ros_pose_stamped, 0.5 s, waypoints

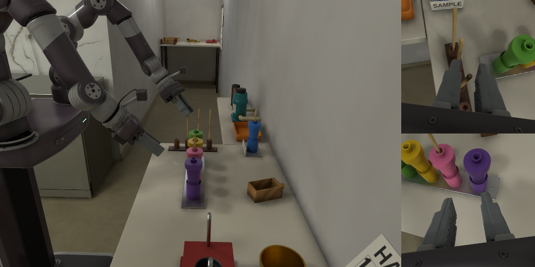R 454 -187 179, 65 27 -71, 38 -93 0, 34. L 521 162 165, 64 -23 -73, -34 -94 -1, 22. Base. Camera 581 -889 519, -1 92 -39, 100 2 2
right_pose: {position: {x: 0.4536, y: -0.1871, z: 0.1788}, orientation: {x: -0.907, y: -0.179, z: -0.375, w: 0.072}}
right_gripper: {position: 0.0344}
left_pose: {position: {x: 0.5206, y: 0.1617, z: 0.1651}, orientation: {x: 0.916, y: -0.162, z: 0.363, w: 0.061}}
left_gripper: {position: 0.0217}
base: {forward: 0.0000, left: 0.0000, turn_left: 0.000}

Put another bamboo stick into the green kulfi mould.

right_pose: {position: {x: 0.4533, y: -0.1873, z: 0.1789}, orientation: {x: -0.907, y: -0.181, z: -0.373, w: 0.069}}
left_pose: {position: {x: 0.5227, y: 0.1604, z: 0.1613}, orientation: {x: 0.915, y: -0.160, z: 0.365, w: 0.063}}
left_gripper: {position: 0.0000}
base: {forward: 0.0000, left: -0.0001, turn_left: 0.001}
